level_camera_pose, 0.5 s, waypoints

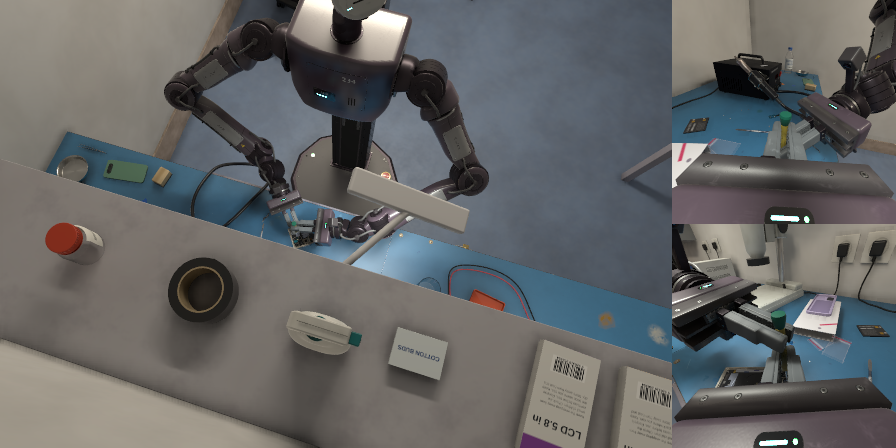R -129 1371 386, 37 33 -87, -92 0 -39, 8. L -128 1333 389, -97 21 12, 12 0 99, 8. Base. Camera 1459, 0 96 28, 100 0 0
R468843347537533413408500461008 L468833347403521512512500599008 B500500500

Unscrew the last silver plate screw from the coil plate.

R468843346537533413408500461020 L468833347403521512512500599000
